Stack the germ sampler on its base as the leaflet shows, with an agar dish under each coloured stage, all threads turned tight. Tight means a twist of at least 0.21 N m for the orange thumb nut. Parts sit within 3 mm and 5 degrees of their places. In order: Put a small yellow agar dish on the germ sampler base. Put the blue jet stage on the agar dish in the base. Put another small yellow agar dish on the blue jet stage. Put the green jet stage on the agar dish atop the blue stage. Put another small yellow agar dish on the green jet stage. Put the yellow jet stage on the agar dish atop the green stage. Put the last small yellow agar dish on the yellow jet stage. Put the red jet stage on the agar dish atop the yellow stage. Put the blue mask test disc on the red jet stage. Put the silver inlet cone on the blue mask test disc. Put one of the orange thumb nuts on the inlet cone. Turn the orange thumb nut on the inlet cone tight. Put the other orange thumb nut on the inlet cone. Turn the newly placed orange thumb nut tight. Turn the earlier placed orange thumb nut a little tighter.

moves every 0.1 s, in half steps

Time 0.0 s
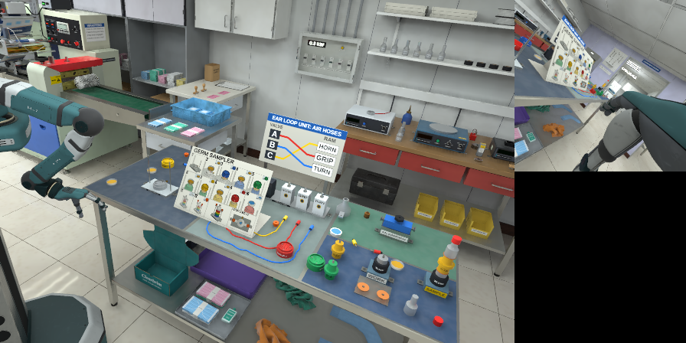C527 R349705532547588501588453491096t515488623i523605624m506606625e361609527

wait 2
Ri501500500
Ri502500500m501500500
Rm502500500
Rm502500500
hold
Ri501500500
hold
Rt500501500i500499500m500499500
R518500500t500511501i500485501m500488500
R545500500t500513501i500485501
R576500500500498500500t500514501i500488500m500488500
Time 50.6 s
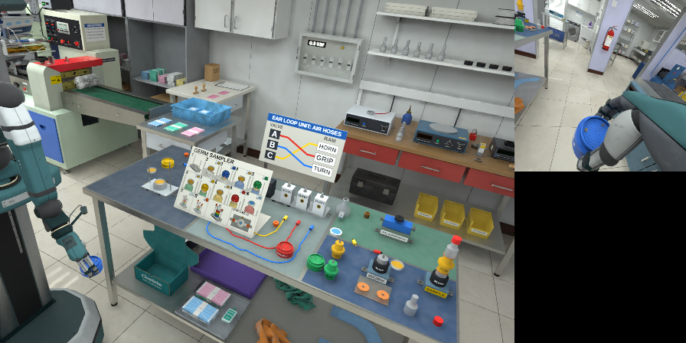C527 R375716469527594519555501417064t514500625i524578625m507579626e317584497

B516500500
hold
hold
hold
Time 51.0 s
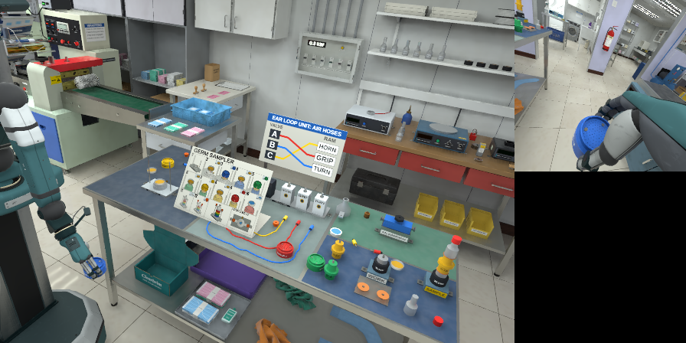C527 R377716468528594519555501417064t515500625i524578625m507579626e321584495

hold
hold
hold
R501496503
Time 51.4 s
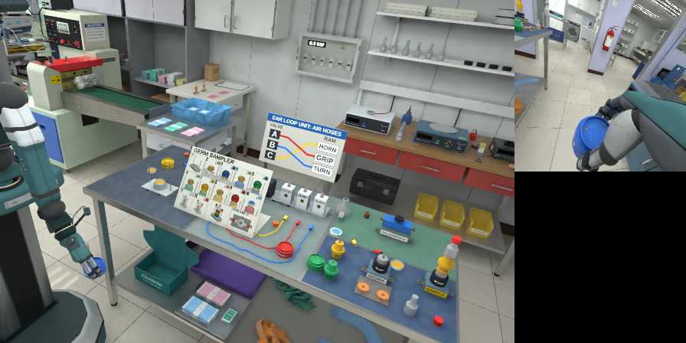C527 R377716468528594519555501417064t515500625i524578625m507579626e321584495

R511486514500496500500
R524476532500490500500
R542480559500482500500
R555488582500476500500
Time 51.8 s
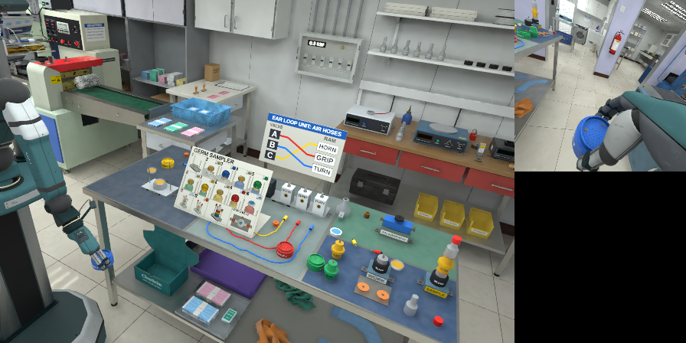C527 R383712477526594521562500422064t515500625i524578625m507579626e320582499

R558494594500474500500
R555494600500474500500
R549494603501474498500
R545494606501474498500
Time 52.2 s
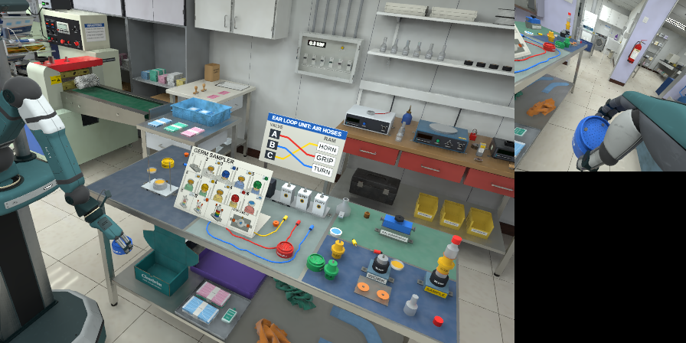C527 R393712497522594525576500435064t515500625i524578625m507579626e324582508

R541494608500474500500
R535492612502474501500
R530494614503474499500
R525494614501474498500
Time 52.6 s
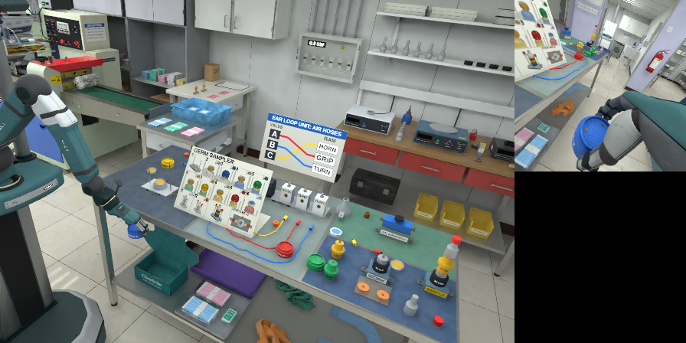C527 R400710518516594529587500450064t515500625i524578625m507579626e327582518

R520494616501474498500
R514494617502474501500
R508492616502476501500
R504492616503476499500
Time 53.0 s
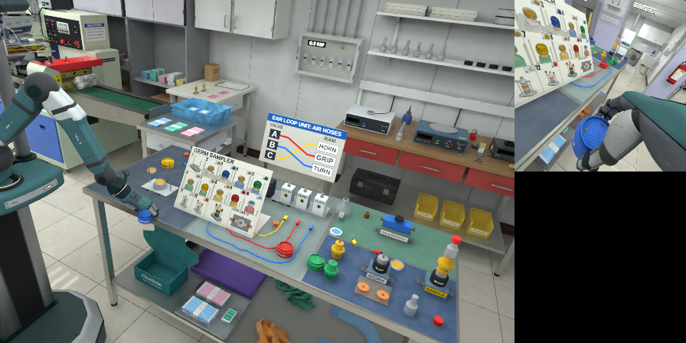C527 R402709541511594531594501466064t515500625i524578625m507579626e328582527

R499494616501476498500
R495494616500474500500
R489494615500476500500t503519501m499491498
R482494614502476501500
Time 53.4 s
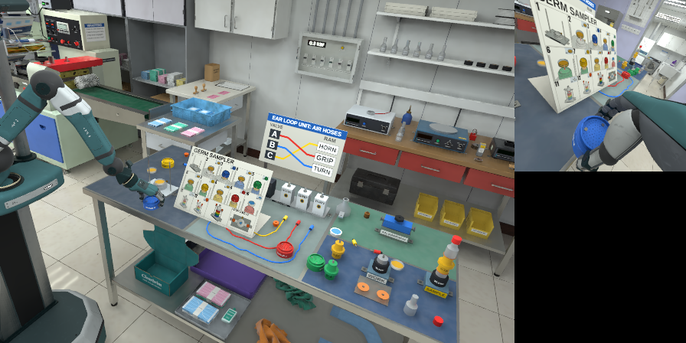C527 R400708564505594533599500483064t516500625i524578625m506579626e327583537

R478494614503476499500
R474494613501476498500
R469496610500476500500t500519501
R464494610502476501500
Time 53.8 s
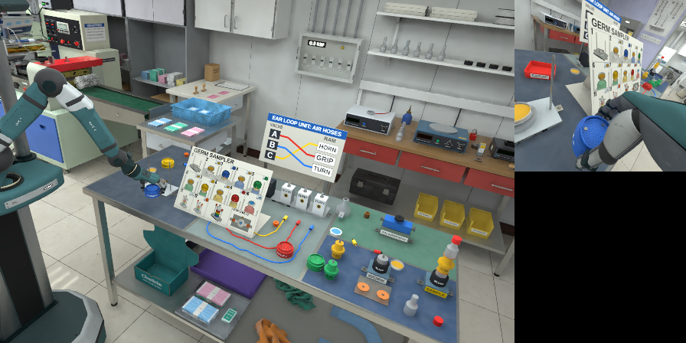C527 R395707586500594533600500500064t516500625i524578625m506579626e325583546

R458494609502478501500
R453494606502478501500
R450494603500476500500
R451496601501478498500
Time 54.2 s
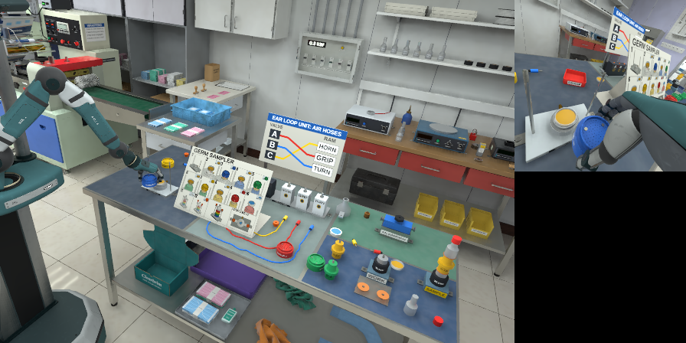C527 R386706607494594532599500517064t516500625i524578625m506579626e321584554

R469502592503482499500t499519501
R492508581502488501500
R521516560
R541520543500498500500
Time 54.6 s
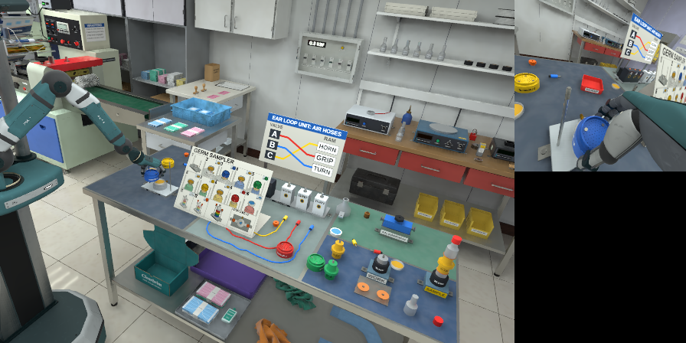C527 R386709622492594532597500524064t515500625i524578625m506579626e322588562

R546518532
R542516524
R525508513
R512502504
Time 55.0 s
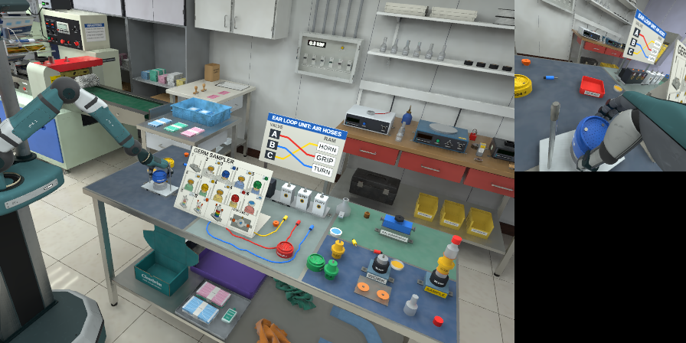C527 R393712627492594532597500524064t515500625i524578625m506579626e326595565

hold
hold
hold
hold
R499510497502502501500
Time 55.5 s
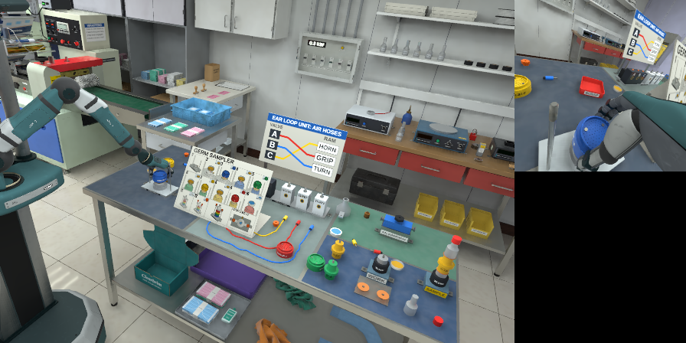C527 R393712626492594532597500524064t515500625i524578625m506579626e326595565

R499520497
R499524497
R500522500
R500520500
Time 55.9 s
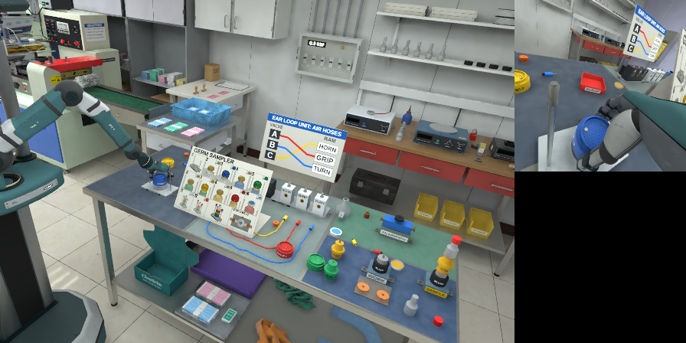C527 R393717626492594533597500523064t515500625i524578625m506579626e328598566

R500518500
hold
hold
hold
R500502500
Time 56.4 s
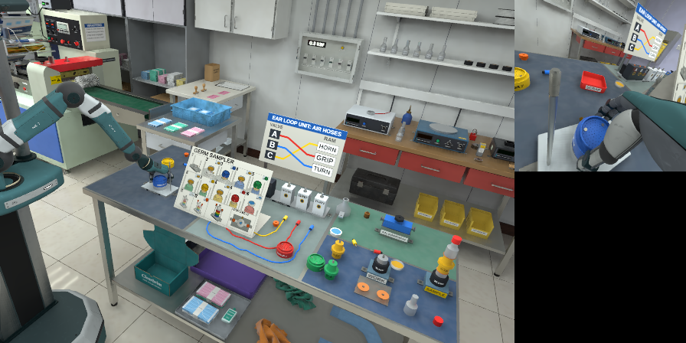C527 R393719626492594533597500523064t515500625i524578625m506579626e329599567

Rt501514500i499493499m500493498
Rt500505501i500498500m500498500
R500500500t500499500i500501500m500501500
Rt500497500i500504500m500503500
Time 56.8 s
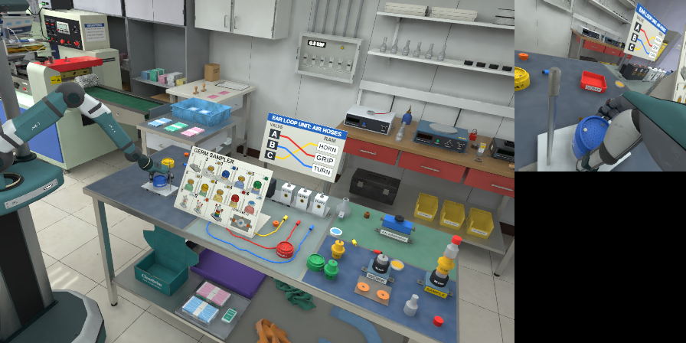C527 R393719626492594533597500523066t515498625i524579625m506579626e329599567

Rt500496500i500505500m500505500
Rt500491499i500519500m500519500
Ri500516500m500516500
Rt500498499
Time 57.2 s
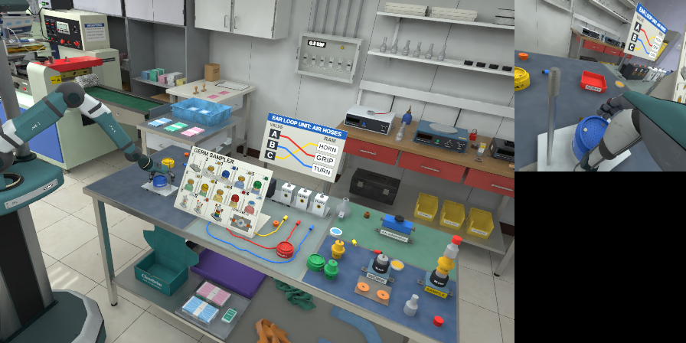C527 R393719626492594533597500523091t515489623i524595626m506595626e329599567

R496488500t500512501i499497499m500496499
R490466502500498500500t500514501i499491500m500496500
R483446503t500512500i500495500m500495500
R476436503500496500500t500503500i500496500m500495500
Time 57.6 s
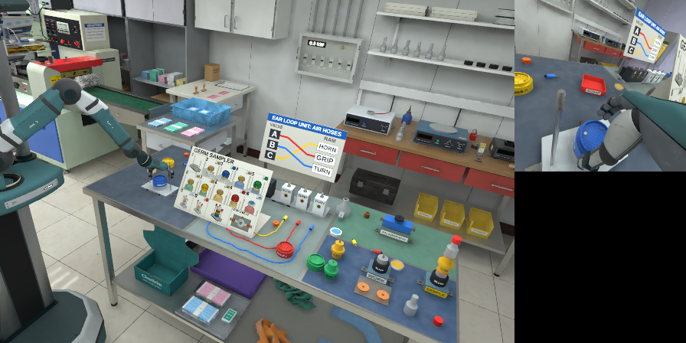C527 R391713627492594533597500524074t515503625i524590625m506593625e326595566

R473434504500496500500i500499500m500499500
R475432505t501505500i500496500m500498500
R482422504500498500500t501502500i500499500m500498500
R487406503t500505500i500497500m500496500
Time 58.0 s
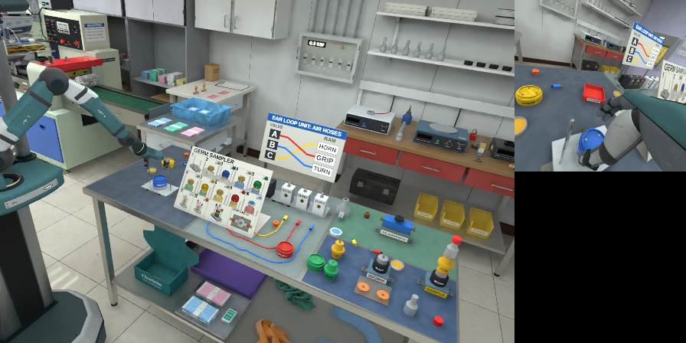C527 R387698627491594533597500526067t515506625i524587625m506589625e318585561

R497396496t500499500i500501500m500499500
R506394483497502501500t500499500i500501500
R523416460497506501500
R539452432496510498500
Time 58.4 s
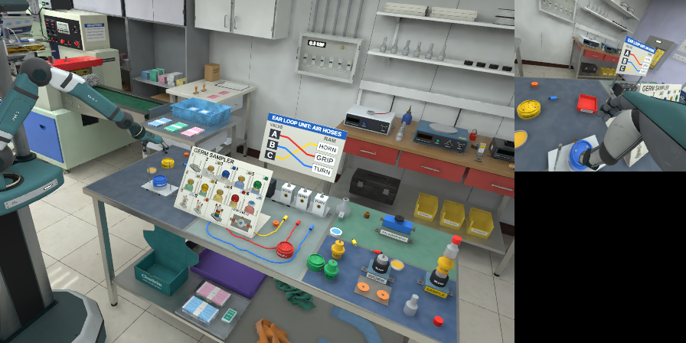C527 R388678623492594532597500524067t515506625i524588625m506588625e310576553

R547486412495512497500
R548508401495514497500
R545518395494514499500
R541522393492514498500
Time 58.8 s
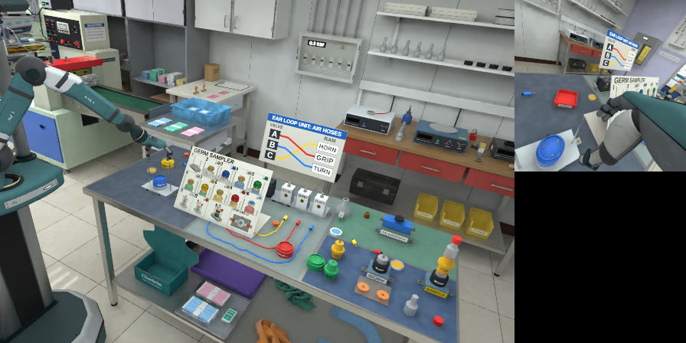C527 R398678604496595530599499515067t515506625i524588625m506588625e311575546

R537522391492514498500
R534522389494514499500
R530522387494514499500
R524522387494514499500
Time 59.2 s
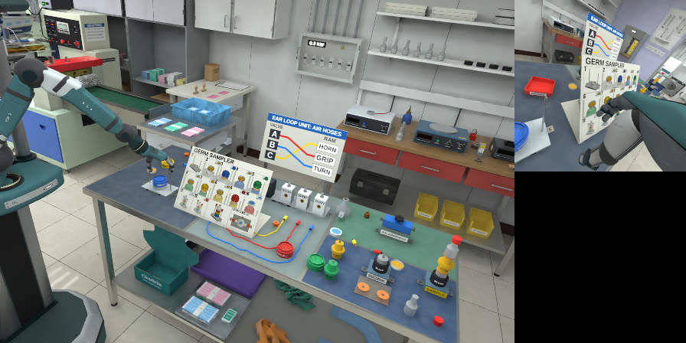C527 R405682582500597525600499505067t515506625i524588625m506588625e314575540

R520522387494514499500
R515522387494514499500
R510522384493514501500
R505522384493514501500
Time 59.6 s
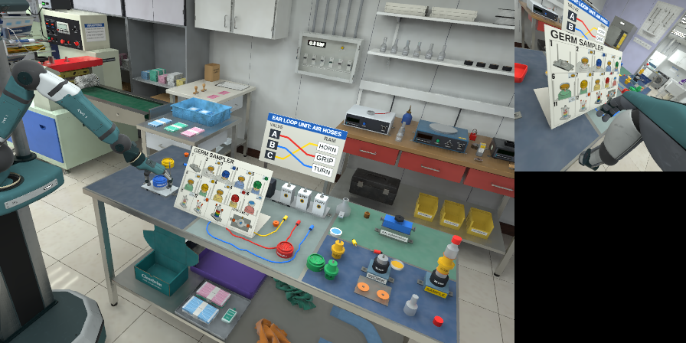C527 R408687560503598521600498495067t515506625i524588625m506588625e316575534

R501522384493514501500
R496524384493516501500
R492522384493516501500
R485524385493516501500
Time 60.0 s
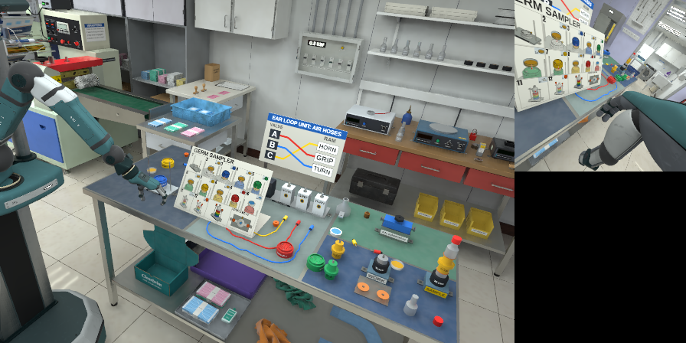C527 R407692537504599516599499484067t515506625i524588625m506588625e317575527

R479522386493514501500
R475524386493514501500
R471524389492514503500
R466526391494516504500
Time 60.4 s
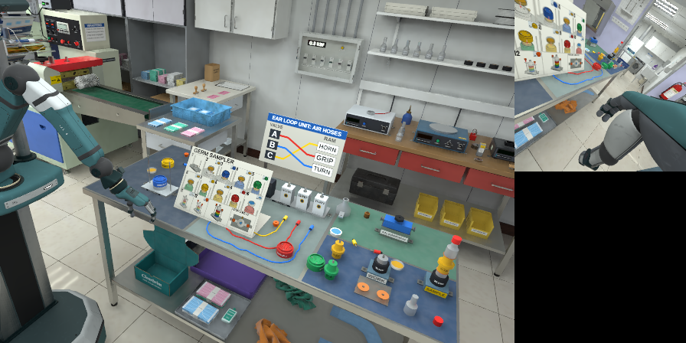C527 R402697514504599511596498474067t515506625i524588625m506588625e318576519

R461524391494516504500
R456524392492516503500
R451524394492516503500
R447524397494516504500
